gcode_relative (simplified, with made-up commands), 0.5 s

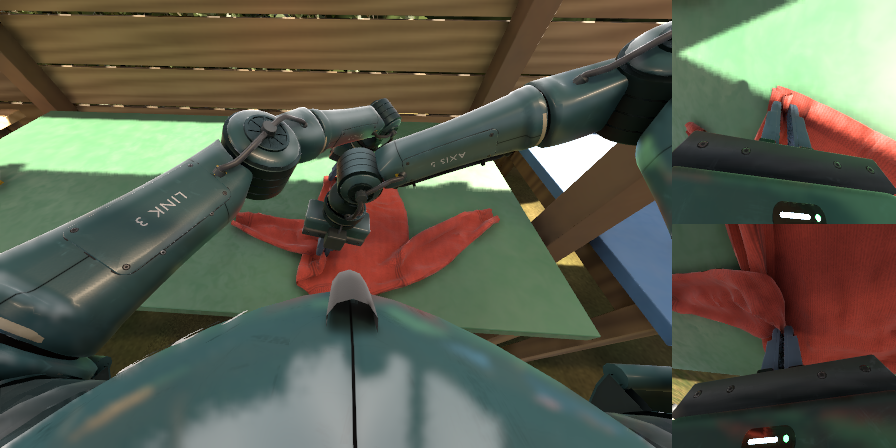R 355 43 30, 1 28 -96, -1 -96 -28, 4. L 597 31 24, 14 48 -87, 6 -88 -48, 11. Base. Head 3 52. Camera 105 4 435, 62 3 -78, 5 -100 0

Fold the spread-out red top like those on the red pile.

T1 G91 G1 X0.0 Y0.0 Z0.0 A0.0 B0.0 C0.0 S1.9
T2 G91 G1 X-0.3 Y-12.0 Z2.4 A-7.9 B0.1 C-1.0 S21.0
